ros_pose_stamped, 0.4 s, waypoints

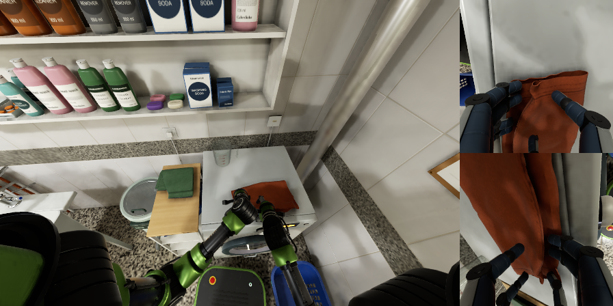R 433 -109 906, 47 18 -86, -88 1 -48, 37, tips 0 -28 145, 12 26 147, -12 26 146. L 442 -19 906, 18 -2 -98, 97 19 18, 46, tips 0 33 145, 12 -31 147, -12 -30 146. Base. Head 5 48. Camera 110 6 1674, 67 6 -74, 9 -100 0
right_pose: {position: {x: 0.4334, y: -0.1088, z: 0.9056}, orientation: {x: -0.695, y: 0.670, z: -0.113, w: 0.237}}
right_gripper: {position: 0.0368}
right_thumb: {thumb_x: 0.0000, thumb_y: -0.0277, thumb_z: 0.1451}
right_index: {index_x: 0.0115, index_y: 0.0262, index_z: 0.1465}
right_middle: {middle_x: -0.0115, middle_y: 0.0262, middle_z: 0.1463}
left_pose: {position: {x: 0.4416, y: -0.0191, z: 0.9061}, orientation: {x: 0.633, y: 0.768, z: 0.052, w: 0.076}}
left_gripper: {position: 0.0461}
left_thumb: {thumb_x: 0.0000, thumb_y: 0.0329, thumb_z: 0.1451}
left_index: {index_x: 0.0115, index_y: -0.0310, index_z: 0.1466}
left_middle: {middle_x: -0.0115, middle_y: -0.0298, middle_z: 0.1463}
base: {forward: 0.0000, left: 0.0000, turn_left: 0.000}
head: {pan: 0.086, tilt: 0.839}

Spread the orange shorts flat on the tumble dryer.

right_pose: {position: {x: 0.4335, y: -0.1089, z: 0.9043}, orientation: {x: -0.695, y: 0.670, z: -0.112, w: 0.237}}
right_gripper: {position: 0.0388}
right_thumb: {thumb_x: 0.0000, thumb_y: -0.0275, thumb_z: 0.1450}
right_index: {index_x: 0.0115, index_y: 0.0302, index_z: 0.1485}
right_middle: {middle_x: -0.0115, middle_y: 0.0271, middle_z: 0.1467}
left_pose: {position: {x: 0.4412, y: -0.0195, z: 0.9106}, orientation: {x: 0.634, y: 0.768, z: 0.052, w: 0.077}}
left_gripper: {position: 0.0485}
left_thumb: {thumb_x: 0.0000, thumb_y: 0.0336, thumb_z: 0.1451}
left_index: {index_x: 0.0115, index_y: -0.0316, index_z: 0.1464}
left_middle: {middle_x: -0.0115, middle_y: -0.0324, middle_z: 0.1467}
base: {forward: 0.0000, left: -0.0001, turn_left: 0.000}
